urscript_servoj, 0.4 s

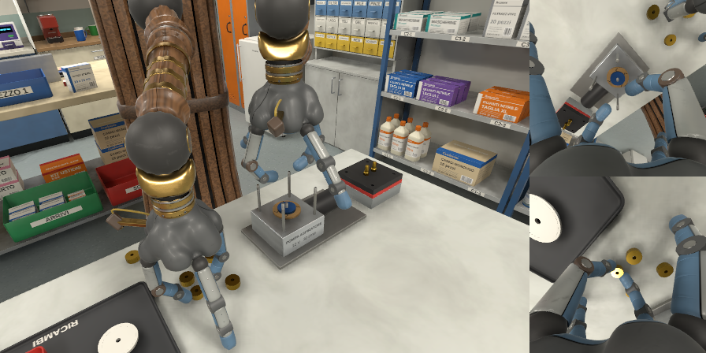R joints -66 45 87 65 -47 -74 -117, 643 33 18, 0 0 -100, -40 92 0, 16, tips 0 -17 179, 116 0 177, 0 18 178, -116 0 177. L joints -103 -16 90 112 17 -111 133, 533 230 154, 0 0 -100, 40 -92 0, 41, tips 0 30 163, 146 0 157, 0 -30 163, -143 0 160. Torso joints 600. Camera 1040 97 472, -84 15 -52, 21 98 -5
servoj([-1.1435, 0.7790, 1.5161, 1.1293, -0.8156, -1.2965, -2.0495]) # right
rq_move(234) # right
set_thumb([0.000, -0.017, 0.179]) # right
set_index([0.116, 0.000, 0.177]) # right
set_middle([0.000, 0.018, 0.178]) # right
set_ring([-0.116, 0.000, 0.177]) # right
servoj([-1.8050, -0.2731, 1.5777, 1.9516, 0.2929, -1.9358, 2.3140]) # left
rq_move(202) # left
set_thumb([0.000, 0.030, 0.163]) # left
set_index([0.146, 0.000, 0.157]) # left
set_middle([0.000, -0.030, 0.163]) # left
set_ring([-0.143, 0.000, 0.160]) # left
set_torso([0.600])

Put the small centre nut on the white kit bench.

servoj([-1.1435, 0.7801, 1.5153, 1.1321, -0.8143, -1.2997, -2.0517]) # right
rq_move(233) # right
set_thumb([0.000, -0.018, 0.179]) # right
set_index([0.115, 0.000, 0.177]) # right
set_middle([0.000, 0.019, 0.178]) # right
servoj([-1.7690, -0.2614, 1.5414, 1.9160, 0.2757, -1.8939, 2.2977]) # left
set_thumb([0.000, 0.030, 0.162]) # left
set_middle([0.000, -0.030, 0.162]) # left
set_ring([-0.147, 0.000, 0.156]) # left
